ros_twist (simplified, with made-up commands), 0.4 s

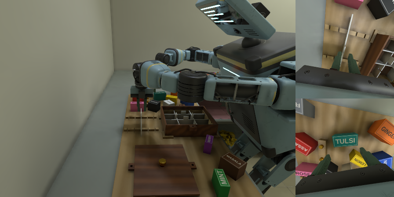R 418 -382 99, -1 0 -100, -93 -38 0, 92. L 552 -82 101, 0 0 -100, -100 0 0, 21. Base. Camera 559 754 511, -4 -92 -39, -100 4 2

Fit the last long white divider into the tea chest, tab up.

right_twist: {linear: {x: 0.007, y: -0.067, z: -0.008}, angular: {x: 0.01, y: -0.01, z: -0.28}}
right_gripper: {position: 0.092}
left_twist: {linear: {x: 0.006, y: -0.012, z: -0.003}, angular: {x: 0.00, y: 0.00, z: 0.00}}
left_gripper: {position: 0.021}
cmd_vel: {linear: {x: 0.000, y: 0.000}, angular: {z: 0.000}}
